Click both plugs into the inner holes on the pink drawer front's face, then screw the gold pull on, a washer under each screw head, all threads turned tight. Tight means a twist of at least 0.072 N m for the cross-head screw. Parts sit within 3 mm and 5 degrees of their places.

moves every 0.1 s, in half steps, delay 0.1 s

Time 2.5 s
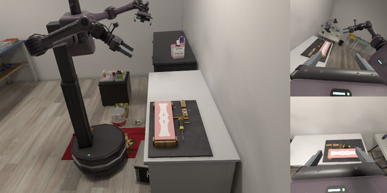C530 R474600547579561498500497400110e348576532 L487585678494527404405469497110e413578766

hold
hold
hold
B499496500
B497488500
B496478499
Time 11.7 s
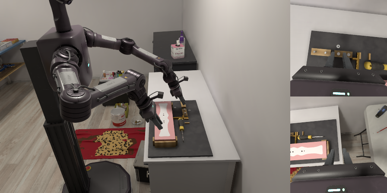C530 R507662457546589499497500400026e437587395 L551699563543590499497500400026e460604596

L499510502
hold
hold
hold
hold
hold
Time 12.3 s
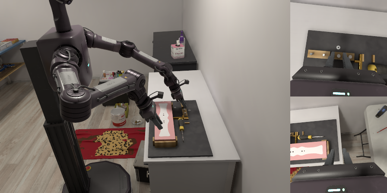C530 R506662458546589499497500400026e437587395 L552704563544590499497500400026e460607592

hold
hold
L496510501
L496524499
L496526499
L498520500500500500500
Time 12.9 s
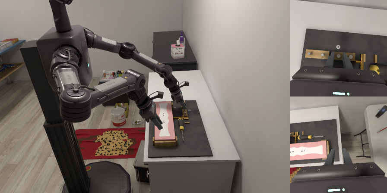C530 R506662458546589499497500400026e437587395 L552708563544590499497500400026e459609589

L496512501
hold
hold
L496496501500500500484
L496496501
hold
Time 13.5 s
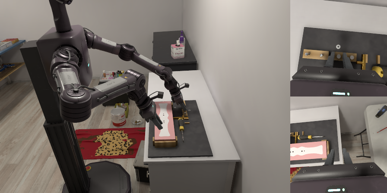C530 R506662458546589499497500400026e437587395 L552710563544590499497500400026e459610587

hold
hold
hold
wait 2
L496498501500500500497
L496496501
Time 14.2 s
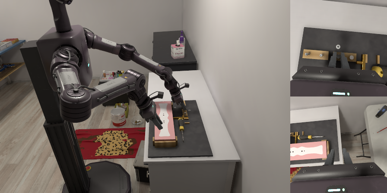C530 R506662458546589499497500400026e437587395 L552710563544590499497500400013e459610587

L494492501
L495484503
L497470503
L494454501
L486438493
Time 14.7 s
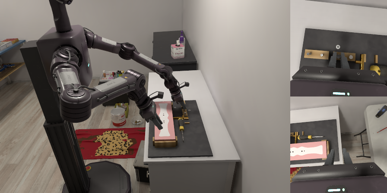C530 R506662458546589499497500400026e437587395 L552707563544590499497501400012e460608589

L473428482
L447448462e496474540
L423474443e493490529
L413488434e494502516
L412492430e495506505
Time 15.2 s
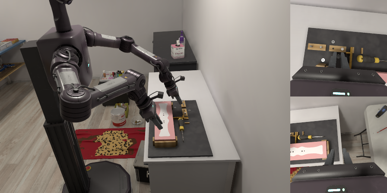C530 R506662458546589499497500400026e437587395 L542693555544590499497501400012e458601602

L415494433
L420498440
L441514462
L463530483
L481522497
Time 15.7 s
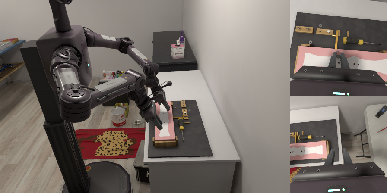C530 R506662457546589499497500400026e437587395 L521693538544590499497501400012e457604602

hold
hold
L499500502
hold
hold
hold
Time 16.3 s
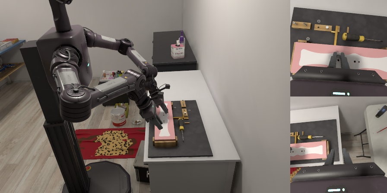C530 R506662458546589499497500400026e437587395 L519696537544590499497500400012e457606602

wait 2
L488500503500500500495
L480502503
L478504502
L480504501
L488504501
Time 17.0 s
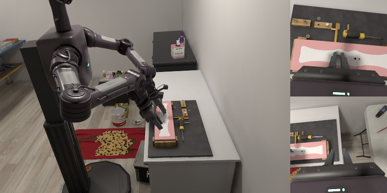C530 R506662458546589499497500400026e437587395 L516697537544590499497500400012e456606603

L494506501
L499506502
L498506500
L498506500
hold
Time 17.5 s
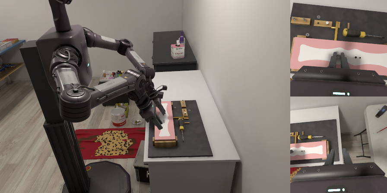C530 R506662458546589499497500400026e438587395 L515698537544590499497501400012e456607603

hold
L498500500
L499496502
hold
L497496503
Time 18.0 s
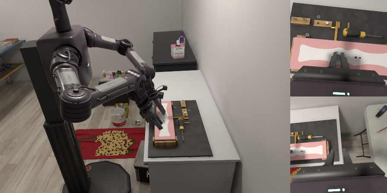C530 R507662458546589499497500400026e438587395 L515698537543590499497501400012e456607603

L497500503
L499504502
L499504502
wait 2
L498498500
L498494500
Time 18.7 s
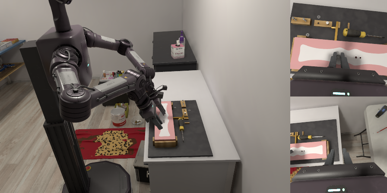C530 R506662457546589499497500400026e438587395 L515698537544590499497501400012e456607603

L498494499
L498498499
L498502499
L498506500
hold
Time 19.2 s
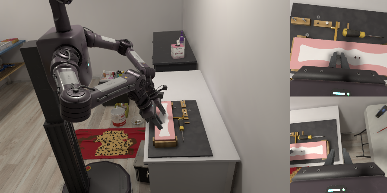C530 R506662458546589499497500400026e437587395 L515698537544590499497501400012e456607603

hold
hold
L496506501
L496512501500500500510
L497510503
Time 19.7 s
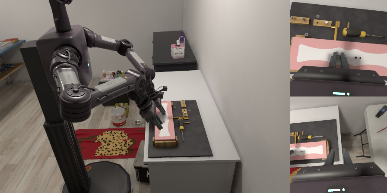C530 R506662458546589499497500400026e437587395 L515699537544590499497501400012e456608603

L497508503
hold
L498496500
L499486502
L500478508
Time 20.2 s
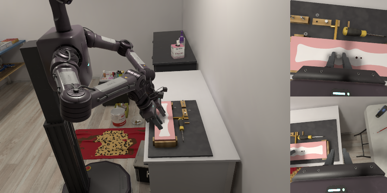C530 R507662458546589499497500400026e438587395 L515700537543590499497501400022e455608602

L503486518
L504498524
L503508520
L500514508
L497520503
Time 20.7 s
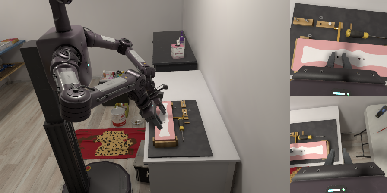C530 R506662458546589499497500400026e437587395 L516699541544590499497500400022e455607605

L497522503
L495522503
hold
hold
hold
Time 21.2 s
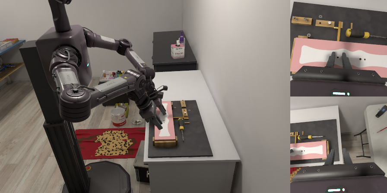C530 R506662458546589499497500400026e438587395 L516700541544590498497500400022e454607605

L497474505
L504440507502500501504
L534434510
L556456517500500500500
L574482522
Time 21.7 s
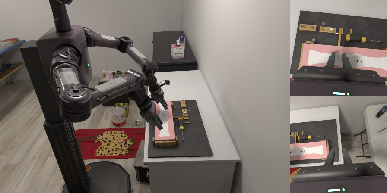C530 R507662458546589499497500400026e438587395 L521690542544590499497501400024e456604607

L581504527
L583518526
L581526527
L576536524500500498500
L568544522
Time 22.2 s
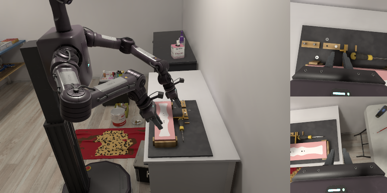C530 R507662458546589499497500400026e437587395 L543694549543590499497500400026e460603598

L541546516
L514540507
L501524504
hold
hold
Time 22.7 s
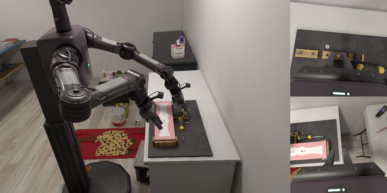C530 R506662457546589499497500400026e437587395 L552704552544590499497500400026e461608584

hold
hold
hold
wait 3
L496512501
L496524499
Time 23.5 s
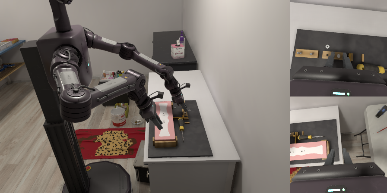C530 R506662458546589499497500400026e437587395 L552704552544590499497500400026e461608584

L496526499
L496520501
hold
L494500501
L495498503
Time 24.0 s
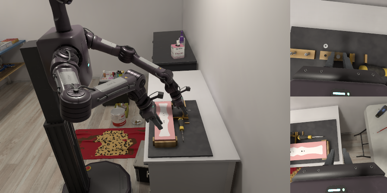C530 R506662457546589499497500400026e437587395 L552710551544590499497500400026e460611578

L495498503498500500484
hold
hold
hold
hold
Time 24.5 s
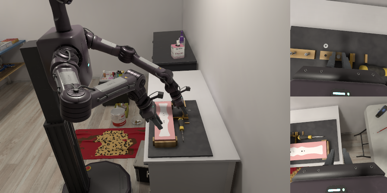C530 R506662458546589499497500400026e437587395 L552710552543590498497500400013e460611578

hold
hold
L494498501500500498497
hold
hold
hold
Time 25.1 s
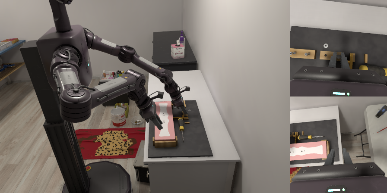C530 R506662457546589499497500400026e437587395 L552710552544590498497500400012e460611579

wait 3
L494496500
hold
hold
L496492501
L496484501
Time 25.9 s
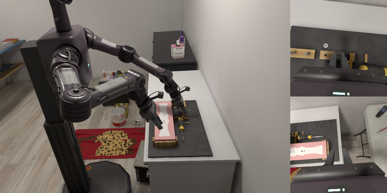C530 R507662458546589499497500400026e437587395 L552710551544590498497500400012e460611580

L494476501
L494466501
L492444500
L483428492
L463440470
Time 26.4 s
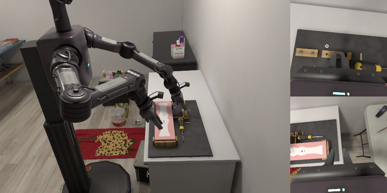C530 R507662457546589499497500400026e437587395 L551700551544590498497500400012e461607587

L444466450
L430484437e502496501
L427490434
L427492432
L425494435
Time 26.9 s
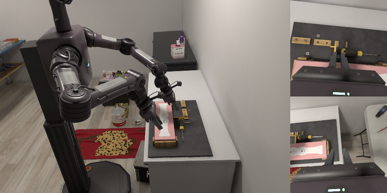C530 R506662457546589499497500400026e437587395 L535693535544590498497500400012e461603593

L428496436500500502500
L434502445
L452514465
L470526487
L485520500
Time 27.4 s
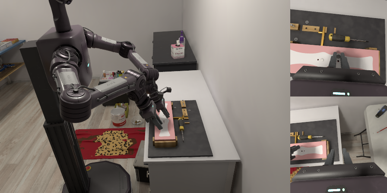C530 R506662457546589499497500400026e438587395 L519694521544590499497500400012e460607589

hold
hold
hold
hold
hold
hold
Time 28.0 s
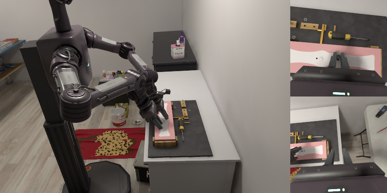C530 R506662457546589499497500400026e438587395 L518696521544590498497500400012e460608589

L500498502
hold
hold
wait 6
L488500503500500500495
L480502503
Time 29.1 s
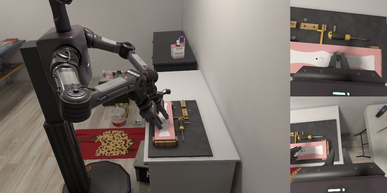C530 R506662458546589499497500400026e438587395 L519696521544590498497500400012e460608589

L478504502
L480504501
L486506503
L495506503
L499506502
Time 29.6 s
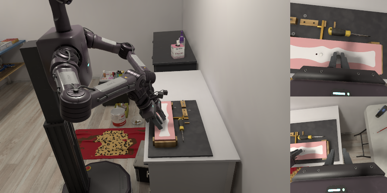C530 R506662458546589499497500400026e438587395 L514698521544590498497500400012e459609590

L498506500
hold
hold
hold
L499498502
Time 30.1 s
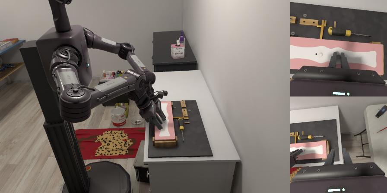C530 R506662458546589499497500400026e438587395 L514698521544590499497500400012e459610590

L499494502
hold
L497498503
L497502503
L499504502
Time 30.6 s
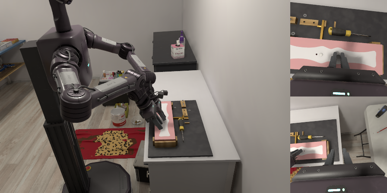C530 R507662458546589499497500400026e438587395 L514698521543590498497500400012e459610590

L499502502
hold
hold
L499498502
L498494500
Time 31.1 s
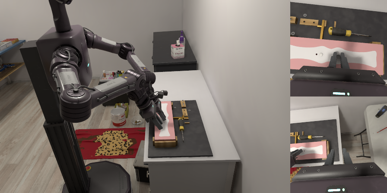C530 R506662457546589499497500400026e438587395 L514698521544590498497500400012e459610590

L498494499
L497496497
L498502499
L498506500
hold
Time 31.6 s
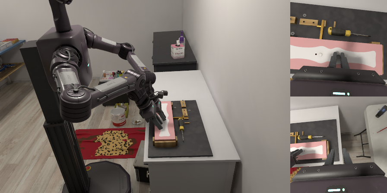C530 R506662457546589499497500400026e438587395 L514699521544590499497500400012e459610590

hold
hold
L497506503
L497512503500500500510
L496510501
hold
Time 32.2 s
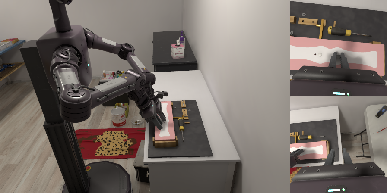C530 R506662458546589499497500400026e438587395 L514700521544590498497500400012e459610590

hold
hold
hold
L498496500
L498486500
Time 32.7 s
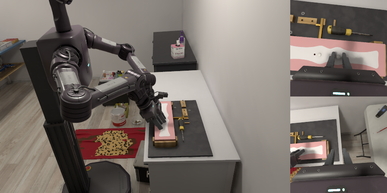C530 R507662457546589499497500400026e438587395 L514701521543590499497500400022e459611589

L500478498
L501484487
L503498479
L500508485
L499516494
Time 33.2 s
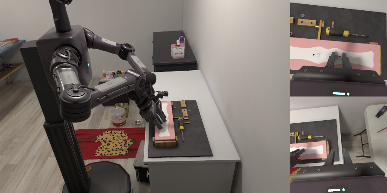C530 R506662458546589499497500400026e438587395 L515698518544590499497500400022e459610586

L496520501
L497522503
hold
hold
hold
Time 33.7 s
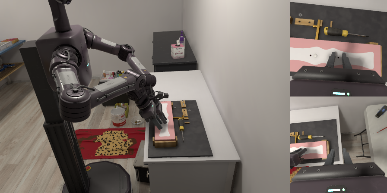C530 R506662458546589499497500400026e438587395 L515700517544590499497500400022e459611585

hold
L493470506
L491434506496496501524
L493434504484478496500
L489462505473458491500
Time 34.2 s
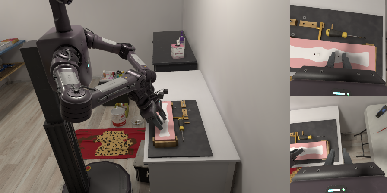C530 R507663457546589499497500400026e438587395 L515692517544590498500498400022e460609588

L489480507466446488500
L489484507464444489500
L489488507464444489500
L488490509466444488500
L486492508464444489500
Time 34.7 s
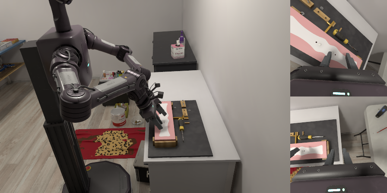C530 R506662458546589499497500400026e438587395 L512687519555583496545465418046e454616596

L486492508462446489500
L486492508458450490500
L487492505454454491500
L489494507452454490500
L489496507452454490500
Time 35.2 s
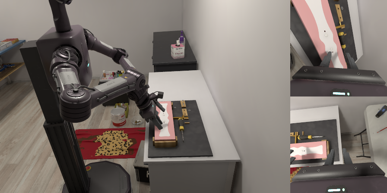C530 R506662458546589499497500400026e438587395 L509685520565576494570437467046e446622604

L487494507452456490500e495490522
L487492505452456490500e502486516
L487494507452454490500e504488507
L490494509452454490500e508490500
L487494507452456490500e511492493
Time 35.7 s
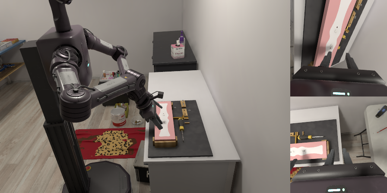C530 R506662457546589499497500400026e438587395 L506684522576564493562430535046e445619609

L487494507452456490500e513492486
L486496510449458493500e514494484
L487496507446462491500
L487496505444466492500
L487494505442468490500
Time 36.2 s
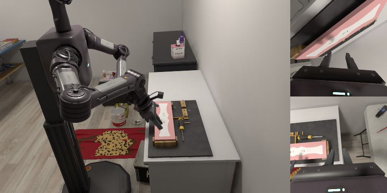C530 R506662457546589499497500400026e438587395 L503683524583556495537452580046e448617607

L486494508440470491500
L486494508440470491500
L486496508442470490500
L487498505442470490500e456560491
L487496505440470491500e428578500
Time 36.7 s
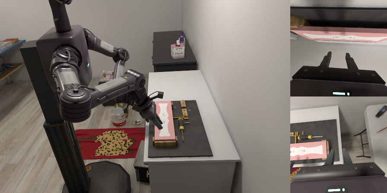C530 R506662458546589499497500400026e438587395 L500682525590543491508503600046e447622602

L487496512440470491500e418574501
L487496512442470490500e418566494
L486500510442470490500e416560488
L486500508439476489500e416548495
L486500508437482489500e416536503
